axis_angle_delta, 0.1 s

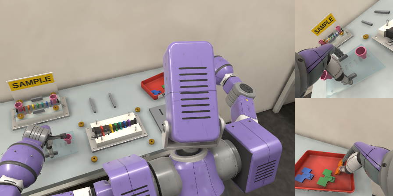R 735 -271 49, 0 42 -91, 100 0 0, 6, tips 15 32 125, 16 61 126, 7 45 63, -10 44 56. L 498 390 43, 0 0 -100, -100 0 0, 82, tips 15 2 124, 23 -96 125, 7 -96 125, -10 -43 56. Camera -231 289 953, 65 -29 -70, -37 -93 4

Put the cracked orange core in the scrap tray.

right position: 0.0 0.0 0.2; gripper: 0.9; thumb: 0.0 -0.2 0.0; index: 0.0 0.2 0.0; ring: 0.0 0.0 0.0
left position: 0.0 0.0 0.0; gripper: 6.7; thumb: 0.0 -2.5 0.0; index: -0.1 1.5 0.1; middle: 0.0 1.2 0.0; ring: 0.0 0.0 0.0
